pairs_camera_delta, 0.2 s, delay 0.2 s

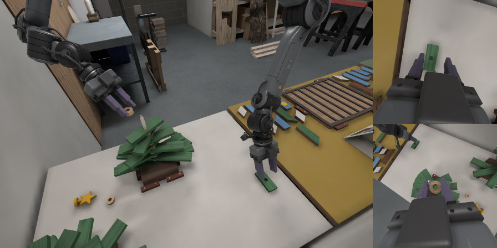R -191 -50 541, 65 72 25, -47 64 -61, 31. L 319 188 665, 25 93 27, -91 32 -25, 52. Base. Camera 696, -6 -71 -70

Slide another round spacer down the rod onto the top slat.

R: position x=+35 y=+3 z=+13 rotation rx=+0.0 ry=-1.3 rz=-1.7 grip=-30 | L: position x=+11 y=+9 z=+3 rotation rx=+0.5 ry=-0.5 rz=-0.3 | base forward=+0 left=+0 turn_left=+0.0
